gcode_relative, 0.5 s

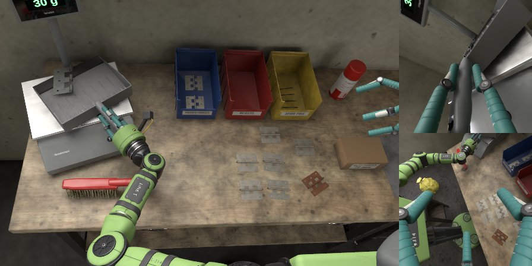R 405 -68 475, 6 80 -60, 99 0 11, 102. L 603 523 160, 79 61 -4, 51 -69 -50, 26. Camera 36 366 1039, 49 -12 -86, -6 -99 11

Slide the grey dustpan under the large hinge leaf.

T1 G91 G1 X0.0 Y0.0 Z0.0 A0.0 B0.0 C0.0 S102.0
T2 G91 G1 X-65.4 Y-18.5 Z14.9 A6.4 B-8.2 C-0.8 S0.0
